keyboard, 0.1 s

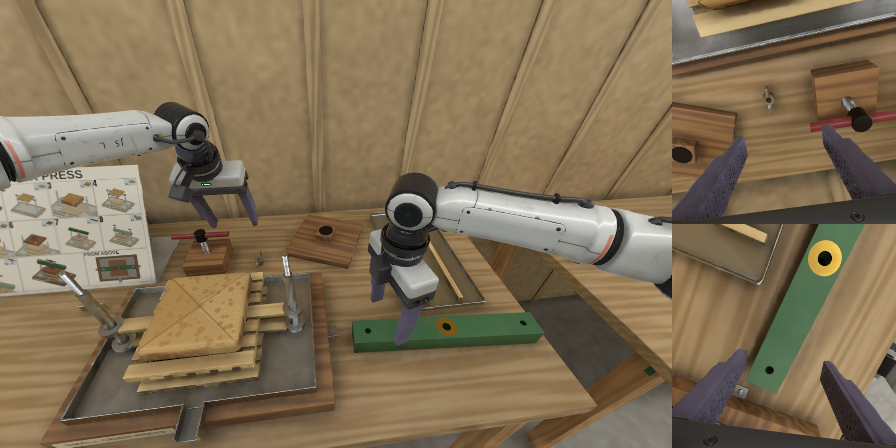R 100 456 301, 0 100 0, 35 0 -94, 85. L -242 389 513, 1 95 31, -100 3 -6, 85. Base. Head 0 38. Camera 1298, 0 62 79, 100 0 0

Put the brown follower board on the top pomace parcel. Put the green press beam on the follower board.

L> w1 e1
